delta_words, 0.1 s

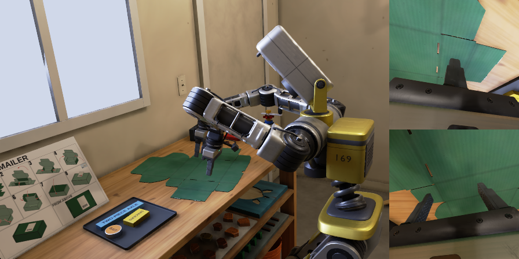R -25 556 1494, -23 97 9, -37 0 -93, 93. L 7 557 1235, -22 97 10, -40 0 -92, 0. Base. Camera 622, -3 29 96, 100 10 0

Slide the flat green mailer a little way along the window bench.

R left 1 down 31 near 1 tipaway 1 L left 1 down 31 near 2 tipaway 0 B500500500
